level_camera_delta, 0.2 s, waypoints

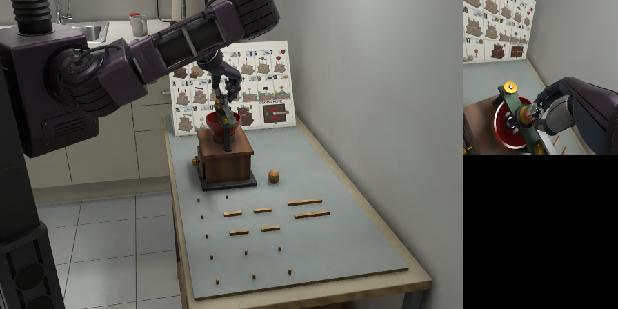R -19 421 1123, -1 100 -1, 82 1 58, 13, tips 6 27 103, 20 55 105, 5 50 104, -8 33 50, -18 33 45. Base. Camera 656, 0 46 89, 100 0 0

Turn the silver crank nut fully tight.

R497498502499560499487t515513496i498489496m500498499r500501498l500501499 B500500500
